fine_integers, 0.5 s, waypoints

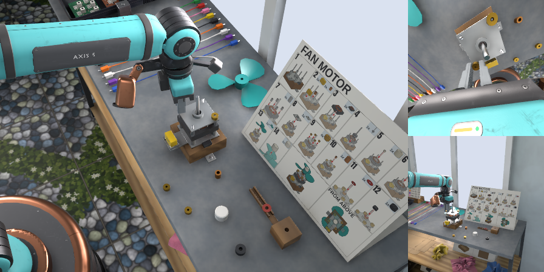R 637 141 136, 0 0 -100, 2 -100 0, 16. Camera 542 -517 926, 13 57 -81, 97 -23 0
63674,14144,13562,-31400,-356,-5,1581

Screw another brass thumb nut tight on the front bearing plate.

63638,14110,12943,-31376,1426,14,0
